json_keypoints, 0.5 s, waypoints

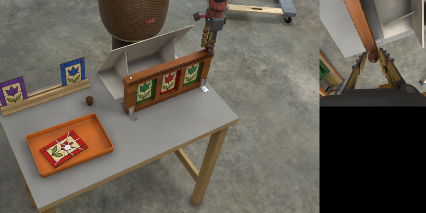R 622 58 237, 1 1 -100, -96 27 0, 42. Base. Camera 1642 -870 1354, -54 38 -75, 48 87 9
{"arm": {"points": [621.0, 55.9, 357.0, 651.7, 49.2, 237.1, 592.2, 66.0, 236.9]}, "base": [0.0, 0.0, 0.000]}

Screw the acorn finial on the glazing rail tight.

{"arm": {"points": [620.2, 56.5, 357.0, 630.6, 62.3, 237.2, 612.8, 53.1, 236.9]}, "base": [0.0, 0.1, 0.000]}
